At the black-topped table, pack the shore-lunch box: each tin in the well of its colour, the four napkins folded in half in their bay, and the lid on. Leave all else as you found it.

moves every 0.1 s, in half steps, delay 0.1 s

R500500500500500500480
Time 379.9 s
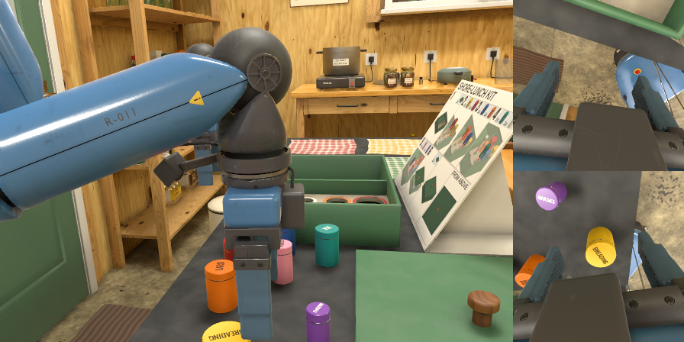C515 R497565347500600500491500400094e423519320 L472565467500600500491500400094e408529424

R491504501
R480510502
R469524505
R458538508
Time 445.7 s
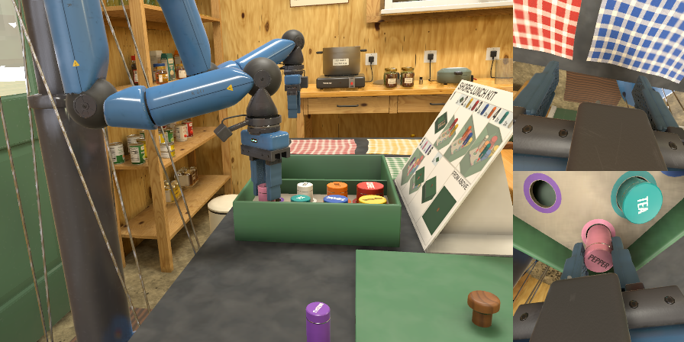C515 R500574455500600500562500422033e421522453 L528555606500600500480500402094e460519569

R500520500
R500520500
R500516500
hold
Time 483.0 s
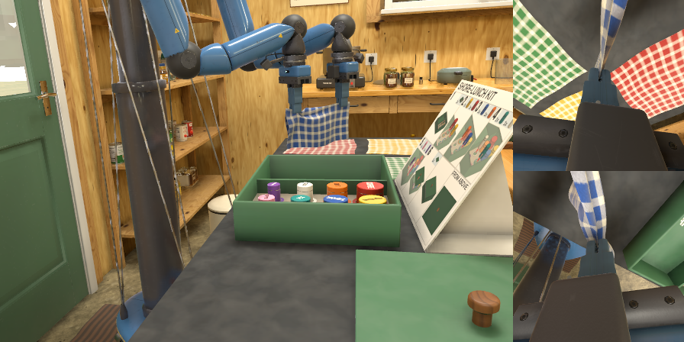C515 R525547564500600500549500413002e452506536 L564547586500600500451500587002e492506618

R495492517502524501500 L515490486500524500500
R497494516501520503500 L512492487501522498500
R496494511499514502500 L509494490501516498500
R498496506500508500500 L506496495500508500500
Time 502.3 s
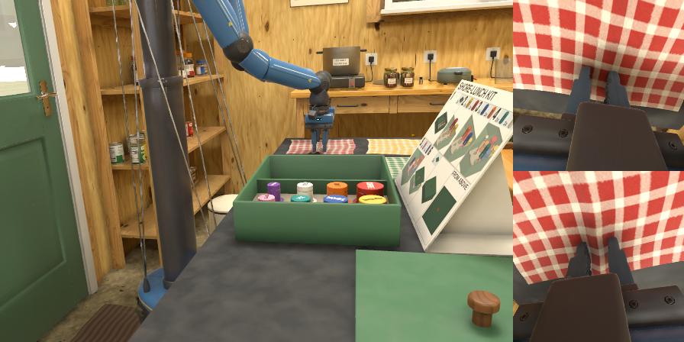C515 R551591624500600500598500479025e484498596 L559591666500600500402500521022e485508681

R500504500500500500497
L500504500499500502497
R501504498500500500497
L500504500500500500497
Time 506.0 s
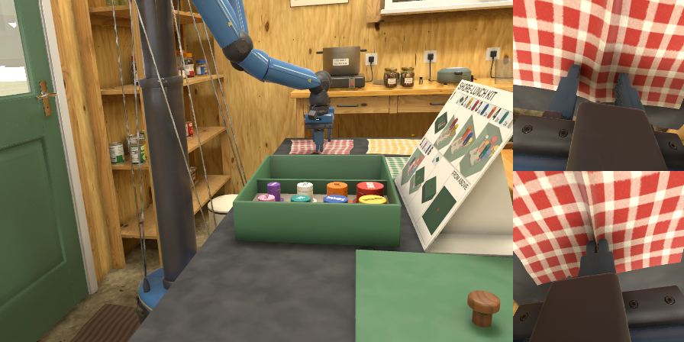C515 R551591624500600500598500479002e484498596 L559591666500600500402500521043e484508681

L500504500499500502497
hold
L500504500500500500497
hold
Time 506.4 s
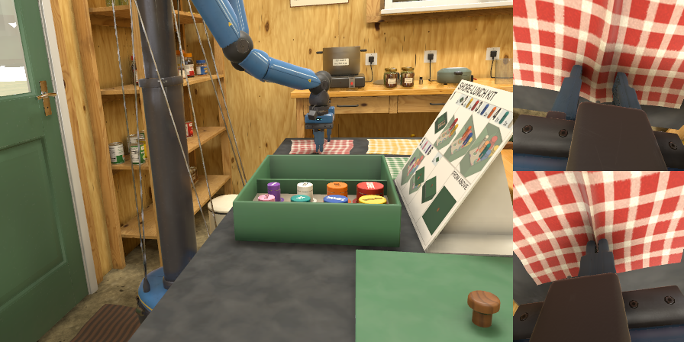C515 R551591624500600500598500479002e484498596 L559591666500600500402500521041e485508681

L498504499500500500497
hold
L500504500499500502497
hold
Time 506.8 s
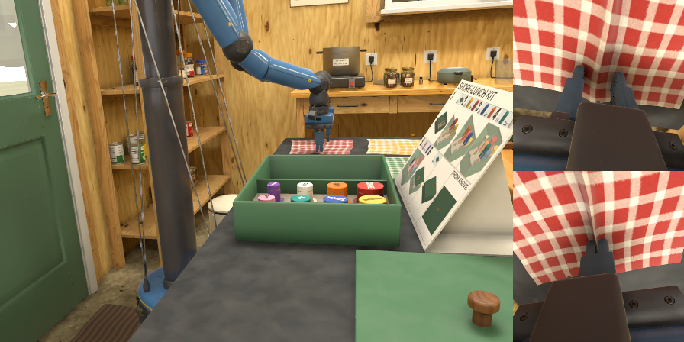C515 R551591624500600500598500479002e484498596 L559591666500600500402500521033e484508681

L500504500500500500497
hold
L500504500499500502497
hold
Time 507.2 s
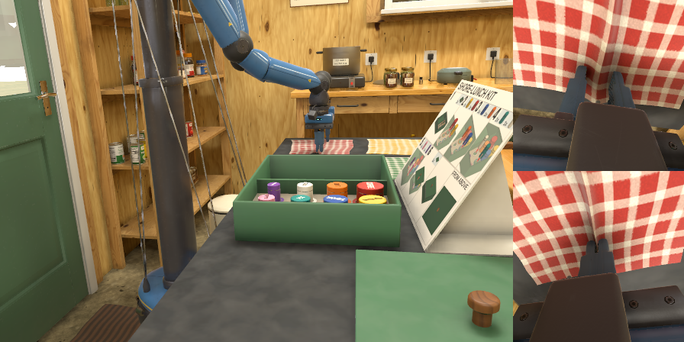C515 R551591624500600500598500479002e484498596 L559591666500600500402500521028e484508681

L500504500500500500497
hold
L498504499500500500497
hold
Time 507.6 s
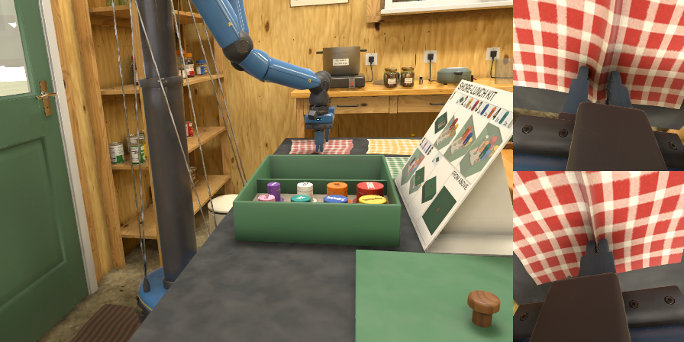C515 R551591624500600500598500479002e484498596 L559591666500600500402500521023e485508681

L500504500499500502497
hold
L500504500500500500497
hold
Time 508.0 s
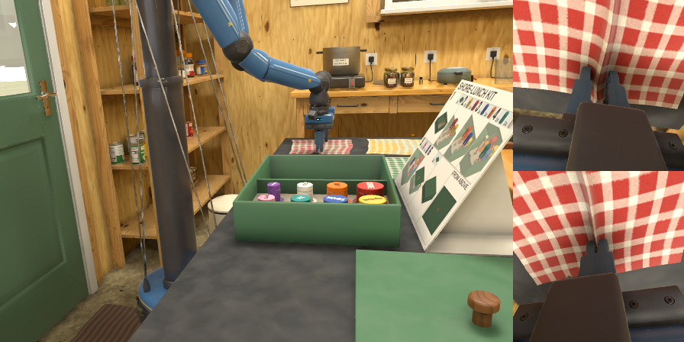C515 R551591624500600500598500479002e484498596 L559591666500600500402500521018e485508681

L498504499499500502497
hold
L500504500500500500497
hold
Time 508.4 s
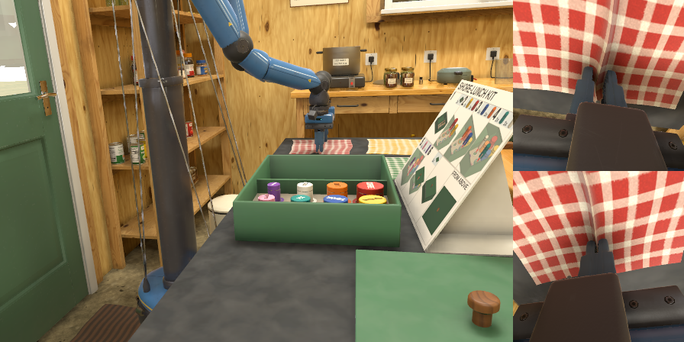C515 R551591624500600500598500479002e484498596 L559591666500600500402500521013e485508681

L498504499500500500497
hold
L500504500499500502497
hold
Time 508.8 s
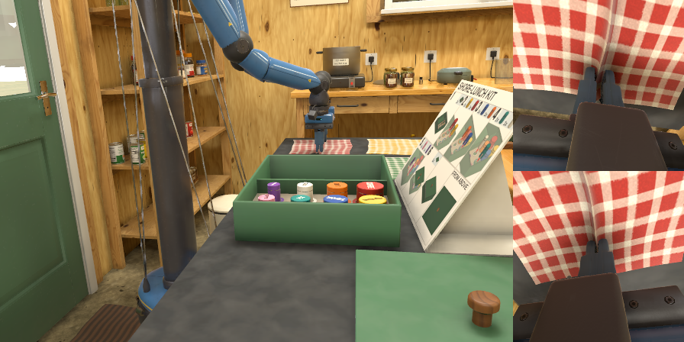C515 R551591624500600500598500479002e484498596 L559591666500600500402500521007e484508681

L500504500500500500497
hold
hold
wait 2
R501494498500500500497 L500494500
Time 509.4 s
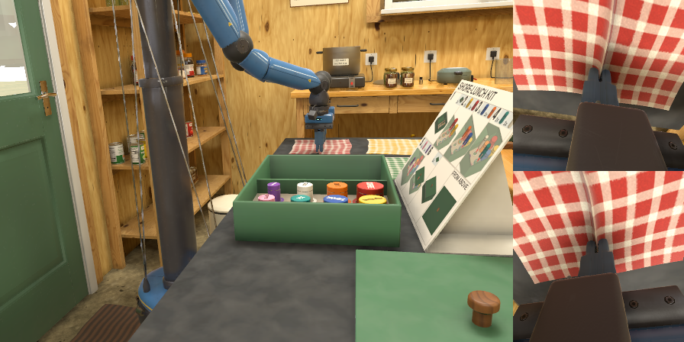C515 R551591624500600500598500479002e484498596 L559591666500600500402500521002e484508681

R501480498 L499480502
R500456500 L500458500
R496438499500500500504 L499438502
R496430499 L499428502
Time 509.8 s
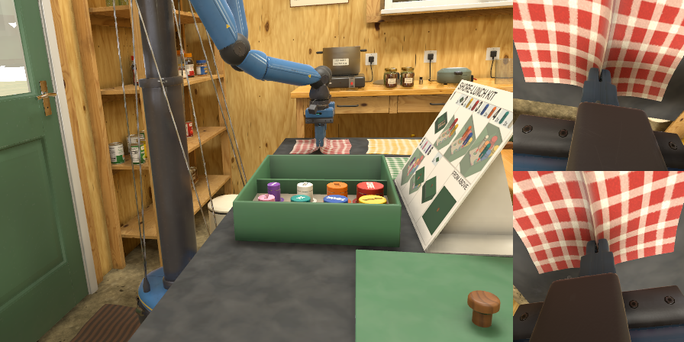C515 R551584624501600500598499479002e481500594 L559585666500600500402500521002e483508681

R498428499 L499426502
R499428497 L499428502
R499430497 L501432503
R499440496498502499500 L504442501499502502500
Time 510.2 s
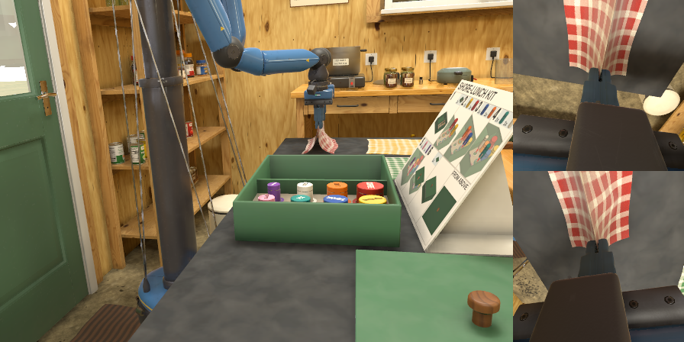C515 R550568624501600501598499479002e477502593 L559568666500600499402500521002e480509682

R495454494497506501500 L504454499501506503500
R489470496499514502500 L509468497502514501500
R482480498500520500500 L516478495500520500500
R479482500500524500500 L519480491500524500500
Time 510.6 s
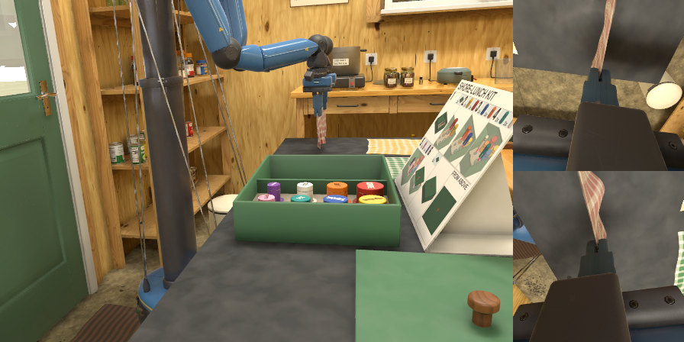C515 R549559624501600501597499474002e475503592 L560560665499600499404500526002e482508681

R479482500497528501500 L520482490503526499500
R479484500497528501500 L518482489503528499500
R479484502499526502500 L519482487500528500500
R480484502499528502500 L519482485500526500500
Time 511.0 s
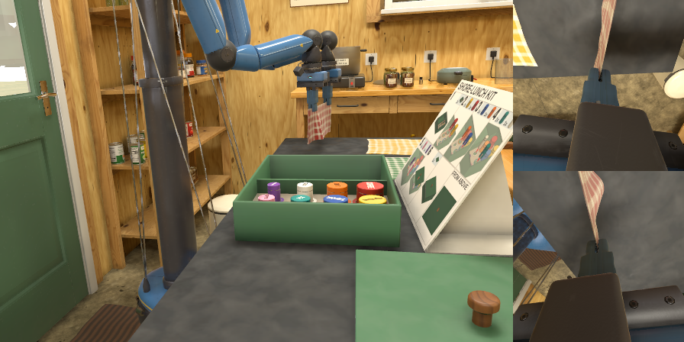C515 R545555624501600500589499454002e472504591 L564555663500600500412500547002e487508680

R480484502499528502500 L518482483500526500500
R480484502500526500500 L516482482500526500500
R480486502500526500500 L516484482501528498500
R482488505499526502500 L517486480501528498500
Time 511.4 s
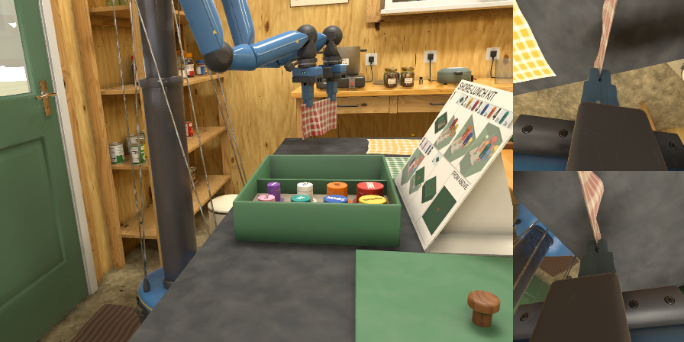C515 R541551625502600501577499437002e469505591 L568551659499600499423500563002e491507679

R483488507499528502500 L517488480500526500500
R483488507499528502500 L517488480500526500500
R483490507499526502500 L515488479501528498500
R484490510499526502500 L513486479501528498500
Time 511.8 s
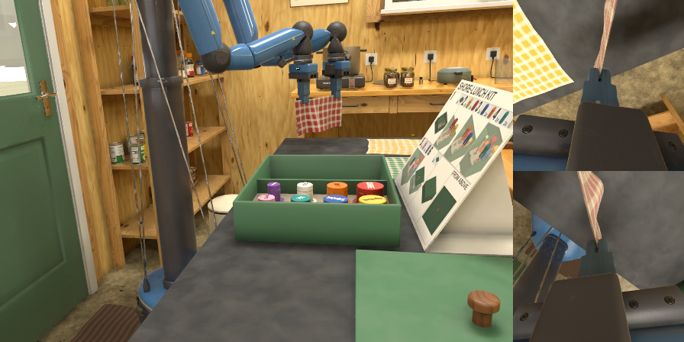C515 R537548627501600501563500422002e467505590 L571548654499600499437500578002e496506677

R486488510499528502500 L513486479500526500500
R487488508500526500500 L511488478500524500500
R489492507500520500500 L510490480501522498500
R492496506499514502500 L508494488501516498500
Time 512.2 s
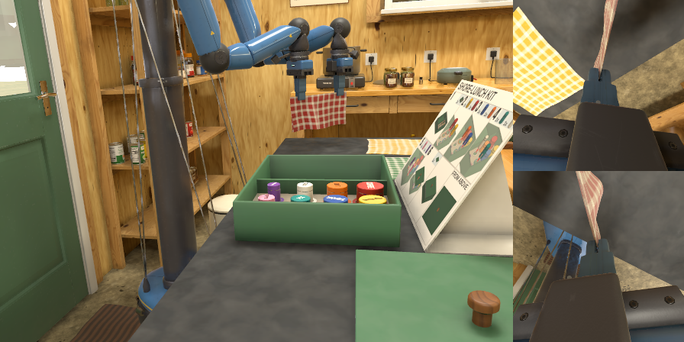C515 R535545629501600501547500412002e466505591 L573545649499600499453500588002e499505675

R494496505499510502500 L504496493501508498500
hold
L504500499500502500500
hold
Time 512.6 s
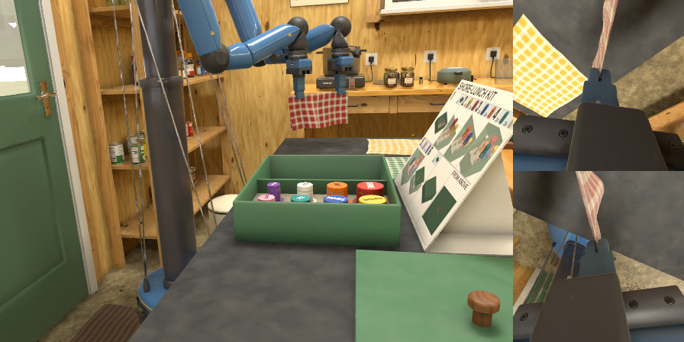C515 R534544629501600500542500409002e466505591 L573544648499600500458500591002e500505674

hold
hold
hold
B502498496
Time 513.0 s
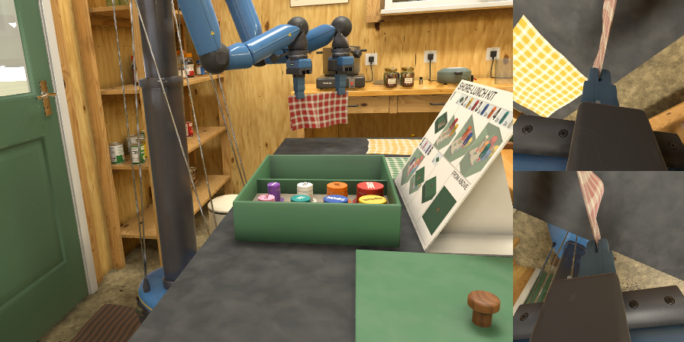C515 R534544629501600501542500409002e466505591 L573544648499600499459500591002e500505674

B505493487
B510487474
L504500493 B514481461
B518476450
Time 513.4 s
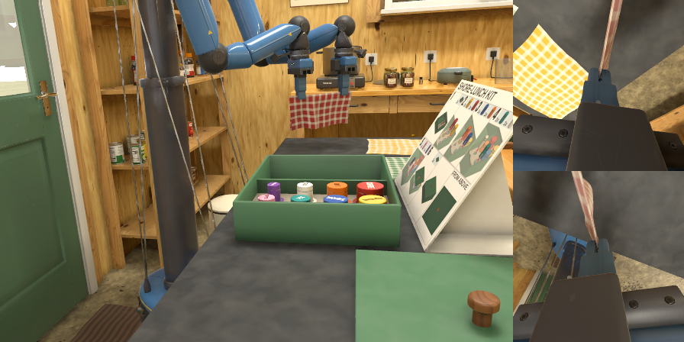C515 R535544624501600500538499407002e466505587 L575544640499600499462501593002e503505668

B521471442
B524468434
B525465429
B526464426
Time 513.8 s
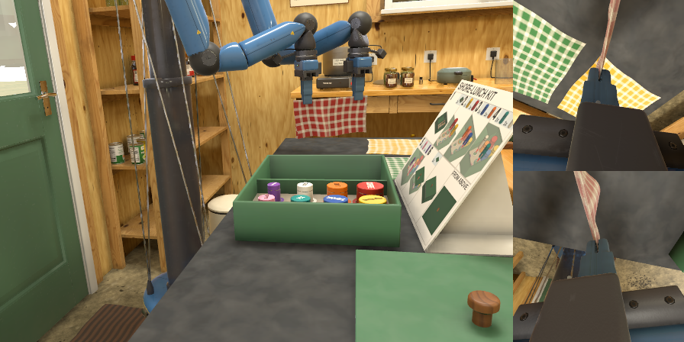C515 R536544586501600500518500402002e461505569 L578544595499600500482500598002e513505642

B525464427
B524465429
B523467433
B521471440
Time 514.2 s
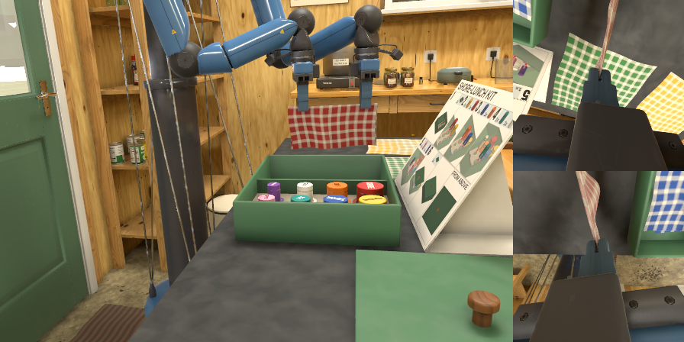C515 R528544547501600500496500400002e451505547 L571545546499600500504500600002e518505607

B518476448
B515481458
B511486470
B506492484
